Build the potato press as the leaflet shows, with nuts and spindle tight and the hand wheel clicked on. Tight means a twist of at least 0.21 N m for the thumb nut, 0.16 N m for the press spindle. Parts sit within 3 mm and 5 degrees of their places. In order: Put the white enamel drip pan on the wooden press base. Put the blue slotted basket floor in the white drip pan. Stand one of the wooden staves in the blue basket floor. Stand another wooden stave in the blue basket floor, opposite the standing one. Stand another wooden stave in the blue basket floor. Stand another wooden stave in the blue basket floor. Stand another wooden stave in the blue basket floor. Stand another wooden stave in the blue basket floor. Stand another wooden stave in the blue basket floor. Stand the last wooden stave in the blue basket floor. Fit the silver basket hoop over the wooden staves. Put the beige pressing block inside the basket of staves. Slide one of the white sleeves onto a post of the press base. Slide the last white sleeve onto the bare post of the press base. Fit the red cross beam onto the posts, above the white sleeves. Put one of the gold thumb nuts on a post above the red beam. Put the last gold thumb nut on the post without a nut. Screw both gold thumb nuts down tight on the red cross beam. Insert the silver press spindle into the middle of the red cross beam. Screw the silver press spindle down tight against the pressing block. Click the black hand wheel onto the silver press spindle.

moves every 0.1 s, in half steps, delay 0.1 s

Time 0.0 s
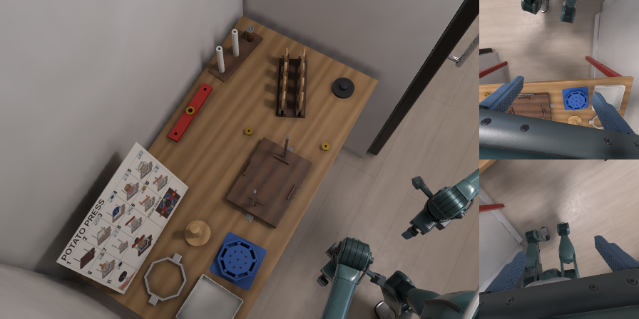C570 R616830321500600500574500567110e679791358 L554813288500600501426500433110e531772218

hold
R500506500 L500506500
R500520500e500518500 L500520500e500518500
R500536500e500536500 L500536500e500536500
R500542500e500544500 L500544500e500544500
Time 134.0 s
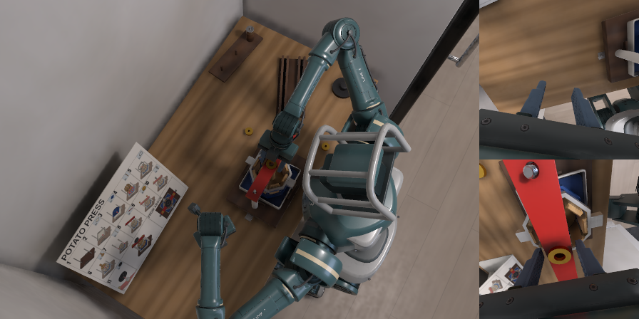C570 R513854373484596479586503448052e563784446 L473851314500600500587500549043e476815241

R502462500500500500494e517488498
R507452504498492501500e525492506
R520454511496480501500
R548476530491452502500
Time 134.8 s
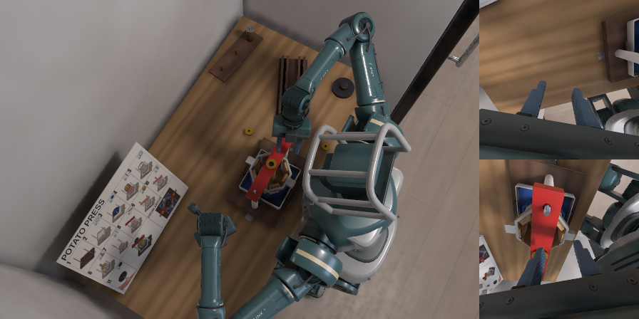C570 R529845383498593463600502499046e580797460 L473851314500600500587500549043e476815241

R604522564483400492500e549560520
R598540563486406488500e535552515
R589558559489414487500e520546509
R570570550493432488500
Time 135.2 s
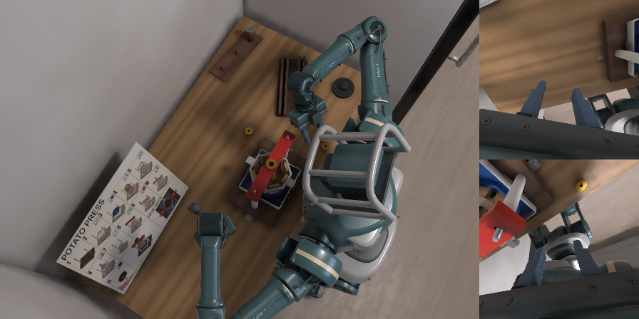C570 R551851396531587462575502566046e592812465 L473851314500600500587500549043e476815241

R551576537498450491500
R535582527499464494500
R522586520499476496500
R514588512501484496500e493530504
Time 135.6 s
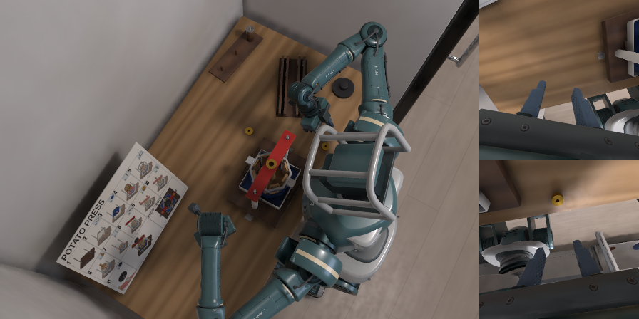C570 R564867405550583475543501590046e594821466 L473851314500600500587500549043e476815241

R509588506500490498500e487528501
R503580503e491526502
R500564502
R498536501
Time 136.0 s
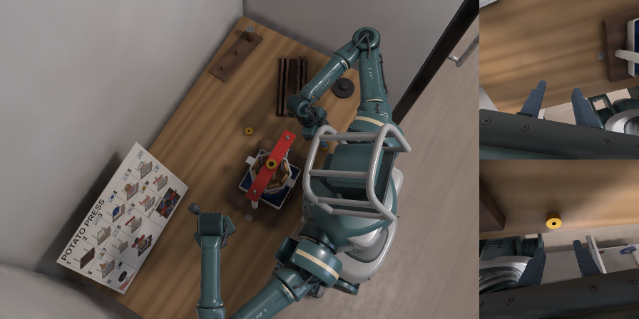C570 R566886407554581480535500594046e592828467 L473851314500600500587500549043e476815241

hold
hold
hold
hold
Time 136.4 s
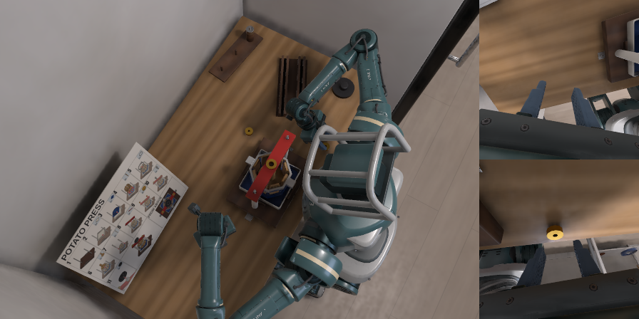C570 R566891407554582480535500594046e592829467 L473851314500600500587500549043e476815241

R501516496500502500500
R502534492500506500500
R501542494
R499540498
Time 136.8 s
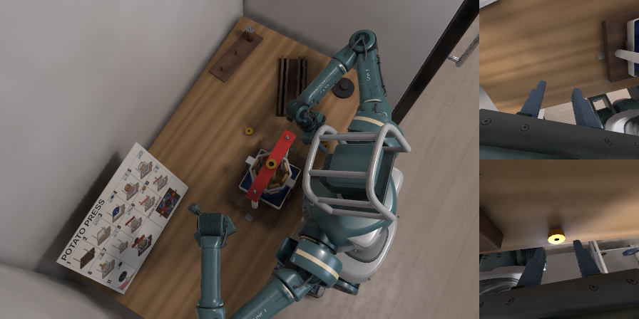C570 R566895406553582479537500593046e591831467 L473851314500600500587500549043e476815241

R498524500
R500508500500500500494
R500500500
hold
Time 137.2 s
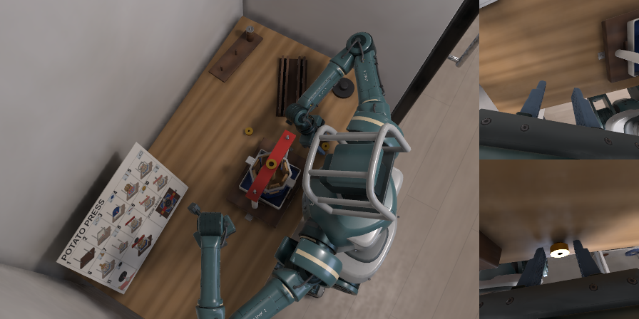C570 R566900406553582478537500593046e590833466 L473851314500600500587500549043e476815241

R500498500500500500494
hold
R500500500500500500494
hold
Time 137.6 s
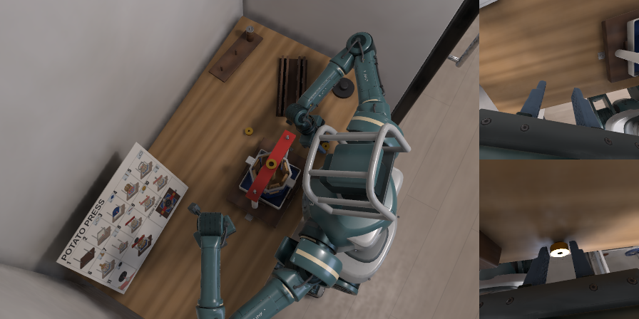C570 R566900406553582478537500593034e590833466 L473851314500600500587500549043e476815241

R500500500500500500494
hold
hold
R500496500
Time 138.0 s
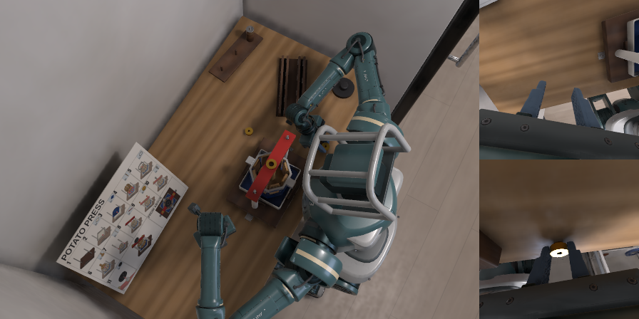C570 R566900406553582478537500593027e590833466 L473851314500600500587500549043e476815241

R500478500500500500494
R500454500
R502422500
R502398500e514456501 Le500500502
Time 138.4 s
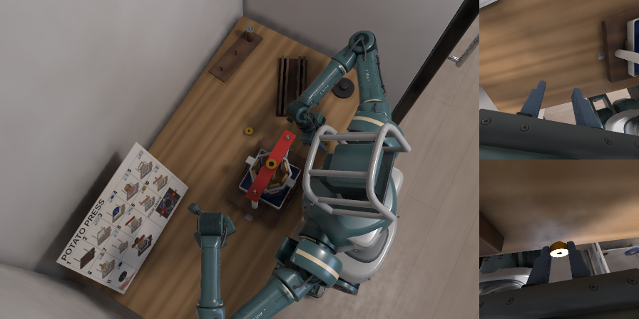C570 R566893406553582478537500593027e591832467 L473851314500600500587500549043e476815241

R498388500
R492382498500498498500
R479386495500496498500
R462392489e450446492
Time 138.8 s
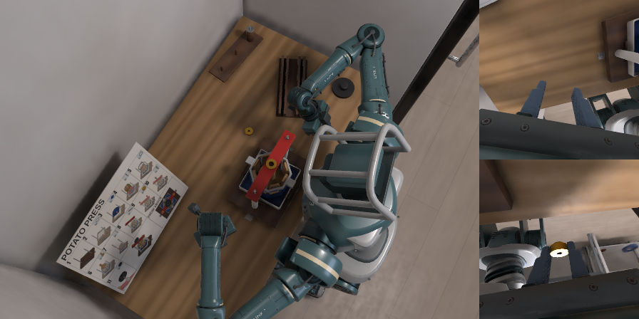C570 R565868406553582479537500593027e593822466 L473851314500600500587500549043e476815241

R438402483500496498500e425442486
R421414479500494500500e409446478
R409426476498492500500e402452470
R403436474498494500500
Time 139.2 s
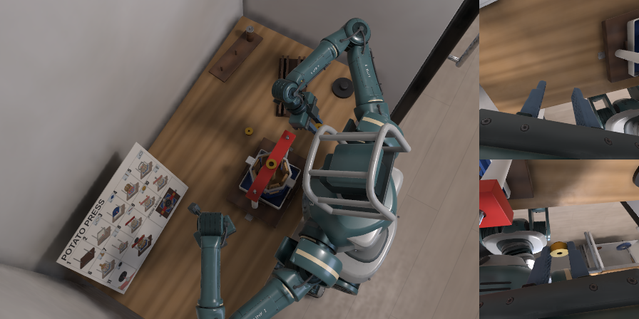C570 R550847402554582481533500594027e579810464 L473851314500600500587500549043e476815241

R401448474498494500500
R406462473500494500500e422456450
R432502481500494500500e451470465
R465536491
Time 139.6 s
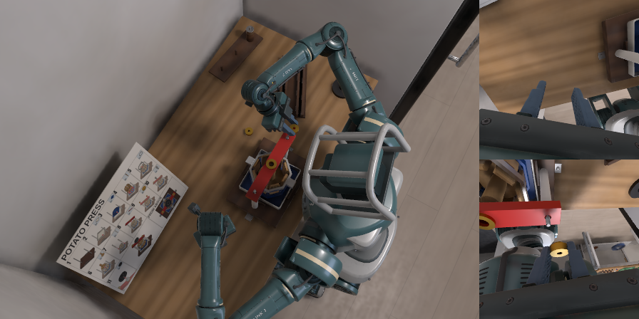C570 R530838396555582483529500596027e559802454 L473851314500600500587500549043e476815241

R488534499
hold
hold
hold
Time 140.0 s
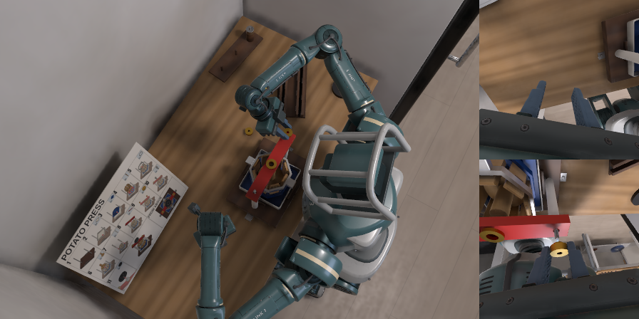C570 R527843396555582484528500596027e555802452 L473851314500600500587500549043e476815241

R500510500501500502500
R500518498
R500518498502500500500
R500514500
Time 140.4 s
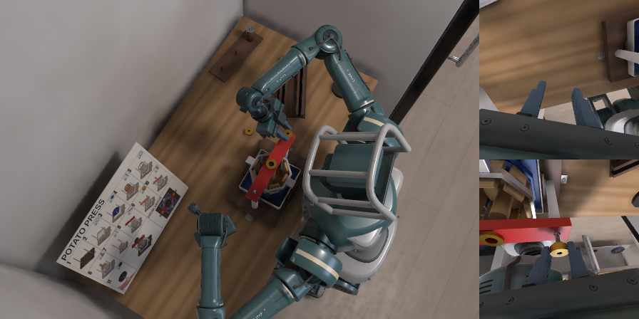C570 R527845396554582485528500596027e555803453 L473851314500600500587500549043e476815241

R500508500
hold
hold
R500506500
R500512500
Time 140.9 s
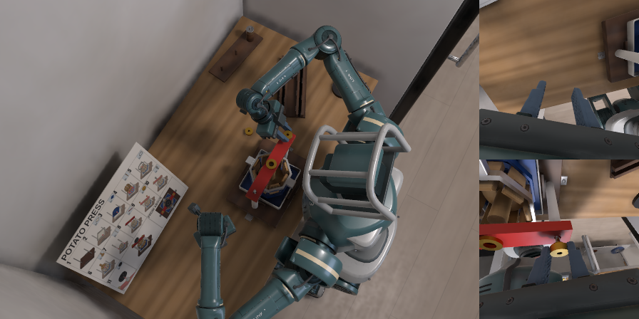C570 R527847396555582485528499596027e555804453 L473851314500600500587500549043e476815241

R500514500
R500510500
R498506500
R498506500500504500500
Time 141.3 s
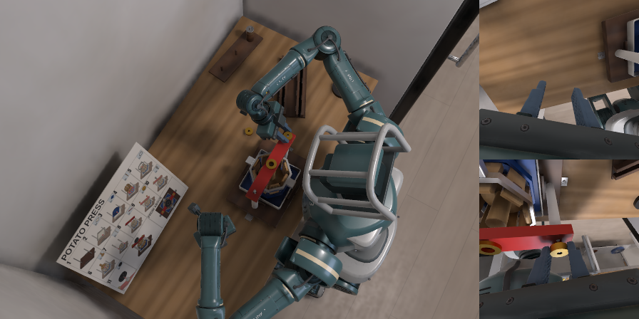C570 R527849396555582485528499596027e554805453 L473851314500600500587500549043e476815241

R498506500500516500500
R498506500500528500500e526496512
R498506500501534502500
R498504500501536502500
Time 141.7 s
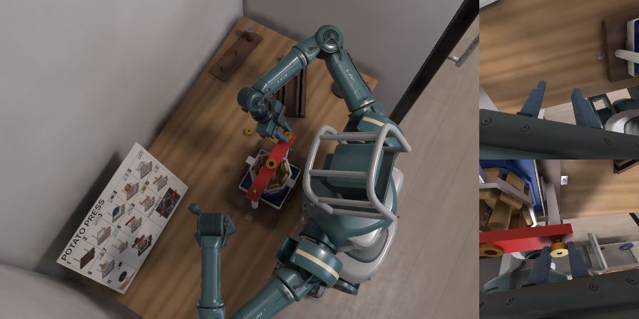C570 R527849396553582479538499593027e557805454 L473851314500600500587500549043e476815241

R498504500500536502500
R498504500500536502500
R498504500500536500500
R498504500500536500500
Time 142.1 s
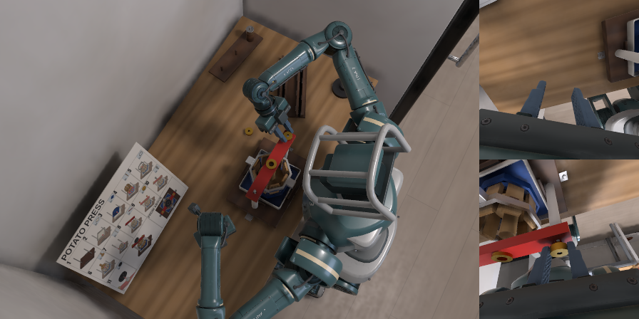C570 R527849396545582466561499579027e564805458 L473851314500600500587500549043e476815241

R498504500500534502500
R498504500500534502500e538498511
R498504500500536502500
R498504500502536500500
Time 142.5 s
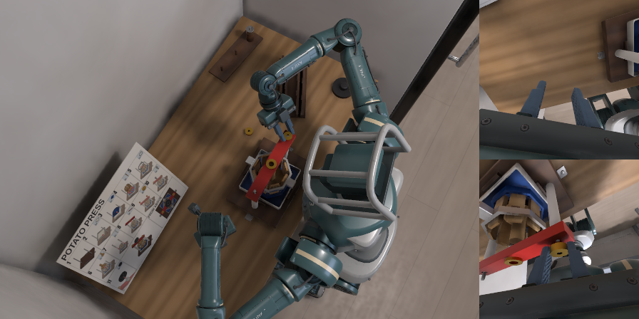C570 R527849396535582456579500561027e572806461 L473851314500600500587500549043e476815241

R499504498500536500500
R499502498500536502500
R499502498501536502500
R499502498500532500500
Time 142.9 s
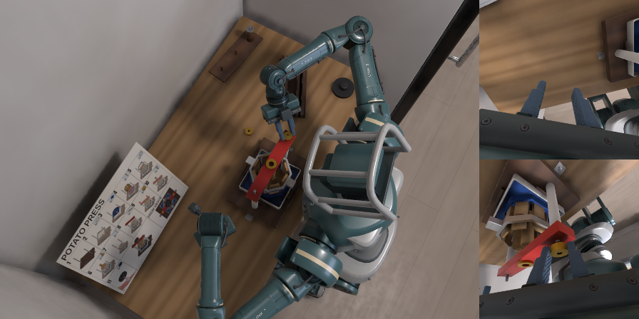C570 R527849396521583448593500538027e580807463 L473851314500600500587500549043e476815241

R499502498500520500500
hold
hold
R499502498500500500512 L498506518500492500503
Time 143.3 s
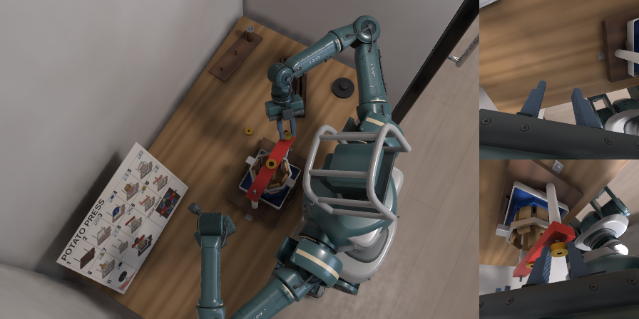C570 R527849396513583446597500523027e585807464 L473851314500600500587500549043e476815241

R499500498 L498514541500484500500
R500482500e503486497 L496524567500474500500
R502462500502496500505 L495530589500464500500
R504458501505474503500 L496534602500458502500e455472598
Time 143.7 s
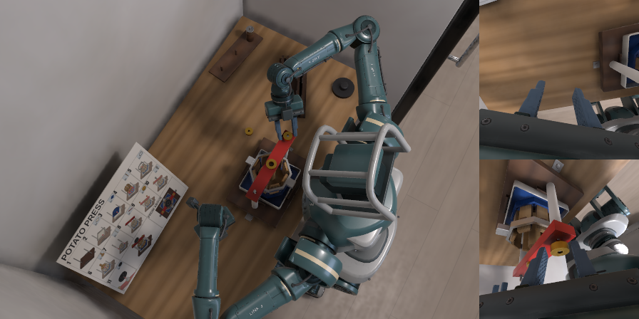C570 R527848395513583446597500523039e585806463 L473853322500600500581500559046e471813248

R505468503511448505500 L496538608500456502500
R509484504516424510500 L494538608502456500500
R507496504519408515500e430472473 L496538610502456500500
R505502505518402519500e435474470 L502536610500456500500
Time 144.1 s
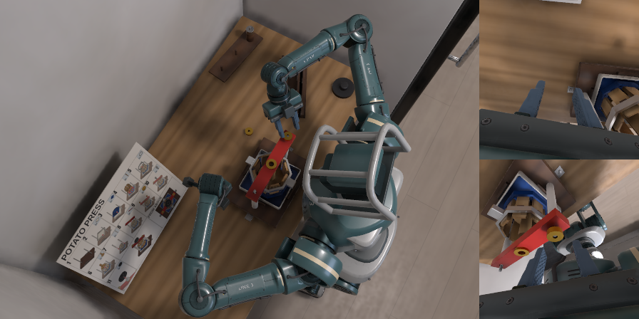C570 R528841396527588460583501556044e576801460 L472861345500600500558500582046e462809271

R502500507514400520500 L508536609501456502500
R501500506509400523500e461494482 L515538607501456502500
R497502503504400526500 L521538606502454500500
R496500501500400527500e486504497 L530538606502454500500
